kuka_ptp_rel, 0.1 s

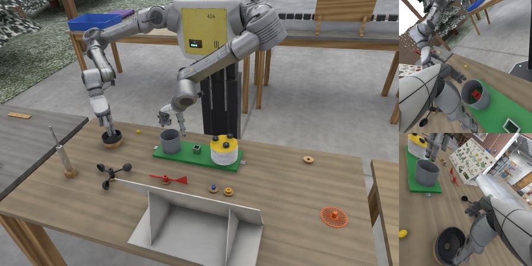R joints 16 75 -36 123 63 -43 7, 527 -352 116, 0 1 -100, 75 66 0, 104, tips 9 -10 133, 25 112 135, 7 112 136, -11 44 71. L joints 94 38 -106 109 121 -27 -47, 511 -30 148, 0 0 -100, 34 94 0, 104, tips 9 10 133, 26 -112 135, 7 -112 135, -11 -43 71. Torso joints 796. Base. Camera 1404 446 847, -75 -30 -59, -33 94 -7

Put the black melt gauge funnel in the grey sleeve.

R: PTP_REL {A1 -0.83, A2 0.28, A3 -0.21, A4 -0.57, A5 0.66, A6 1.52, A7 -1.76}
L: PTP_REL {A1 -0.04, A2 2.53, A3 -1.38, A4 0.56, A5 -0.12, A6 1.38, A7 0.76}
